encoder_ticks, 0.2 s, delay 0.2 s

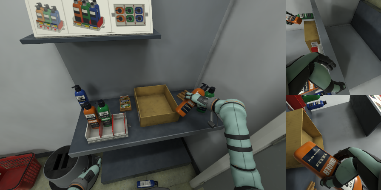R joints 7 25 23 122 70 -79 -24, 477 -363 1010, 60 -16 -79, 68 62 39, 52, tips 13 8 105, 19 72 106, 3 73 105. L joints 0 50 -55 126 -20 -56 28, 333 190 810, 67 36 -65, -49 87 -3, 45, tips 13 -10 104, 17 -68 106, 3 -68 105. Torso joints 298. Base. Head -11 38. Camera 114 -18 1434, 73 -15 -67, -19 -98 1
2131,2333,2305,3436,2847,1154,1769,52,13,8,105,19,72,106,3,73,105,2051,2620,1425,3483,1825,1409,2365,45,13,-10,104,17,-68,106,3,-68,105,298,0,0,2048,1920,2478

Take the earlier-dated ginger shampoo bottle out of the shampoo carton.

2014,2330,2367,3416,2887,1331,1327,37,16,50,91,17,42,99,3,56,102,2051,2621,1426,3483,1825,1409,2365,45,13,-10,104,17,-68,106,3,-68,105,297,0,0,2048,1921,2478
